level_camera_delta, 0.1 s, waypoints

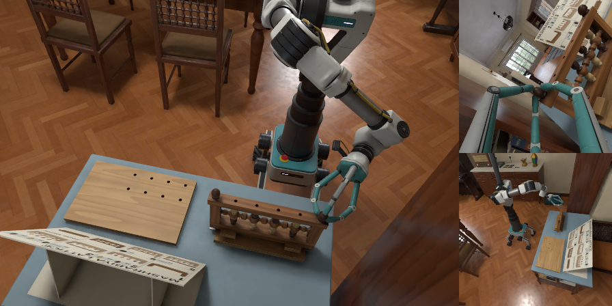R 272 766 443, -59 9 -80, -1 99 11, 17, tips 0 -10 197, 14 10 199, -15 8 199. Base. Camera 1758, 4 77 63, 100 -5 0

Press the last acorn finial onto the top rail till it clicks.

R502498502501500499505t500497500i503501501m499500500 B500500500
